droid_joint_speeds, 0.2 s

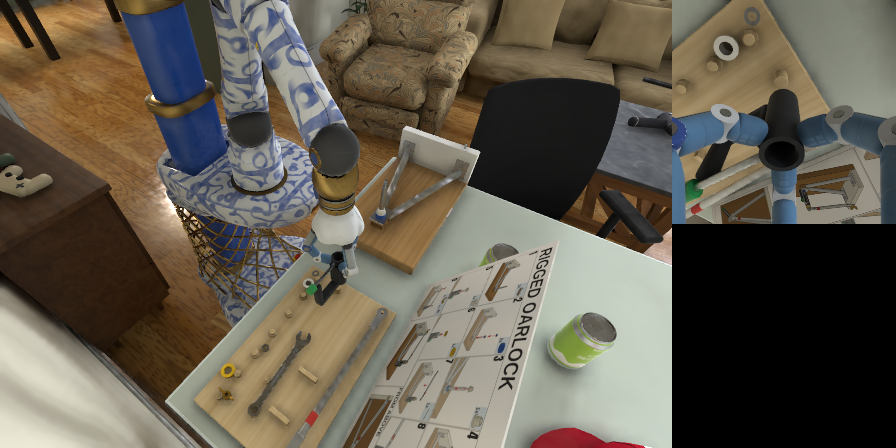R joints 40 13 13 112 -4 49 -48, 430 -202 867, 9 -4 -100, 92 38 6, 22, tips 0 -21 131, 16 9 131, -16 9 131. Torso joints 394. Base. Camera 606 -550 1407, -32 59 -74, 87 49 2

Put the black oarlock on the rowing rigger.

[-0.01, -0.63, -0.01, 0.41, 0.17, -0.44, 0.27, 0.95, 0.000, 0.000, 0.000, 0.000, 0.000, 0.000, 0.000, 0.000, 0.000, 0.000, 0.000, 0.000, 0.00]
